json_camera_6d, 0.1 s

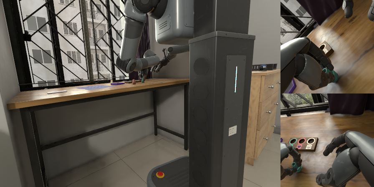R 129 -202 1201, -49 80 -35, -49 7 87, 28, tips 17 16 124, 26 77 125, 6 43 75, -13 40 67. L 29 -128 1149, -4 96 27, 47 25 -84, 7, tips 16 -34 123, 24 -53 124, 6 -60 124, -14 -43 56. Base. Camera 854, -5 -99 -16
{"right": {"position": [0.129, -0.202, 1.201], "rotation": [-0.720, -0.594, -0.359, -0.494, 0.075, 0.866], "gripper": 0.028, "thumb": [0.017, 0.016, 0.124], "index": [0.026, 0.077, 0.125], "middle": [0.006, 0.043, 0.075], "ring": [-0.013, 0.040, 0.067]}, "left": {"position": [0.029, -0.128, 1.149], "rotation": [0.880, -0.093, 0.466, 0.474, 0.253, -0.843], "gripper": 0.007, "thumb": [0.016, -0.034, 0.123], "index": [0.024, -0.053, 0.124], "middle": [0.006, -0.060, 0.124], "ring": [-0.014, -0.043, 0.056]}, "base": [0.000, 0.000, 0.000]}

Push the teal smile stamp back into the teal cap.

{"right": {"position": [0.129, -0.202, 1.202], "rotation": [-0.720, -0.594, -0.359, -0.493, 0.075, 0.867], "gripper": 0.028, "thumb": [0.017, 0.015, 0.123], "index": [0.026, 0.077, 0.125], "middle": [0.006, 0.043, 0.074], "ring": [-0.013, 0.040, 0.066]}, "left": {"position": [0.028, -0.117, 1.150], "rotation": [0.880, -0.081, 0.469, 0.472, 0.276, -0.838], "gripper": 0.000, "thumb": [0.019, -0.055, 0.115], "index": [0.023, -0.046, 0.121], "middle": [0.006, -0.048, 0.119], "ring": [-0.014, -0.043, 0.056]}, "base": [0.000, 0.000, 0.000]}
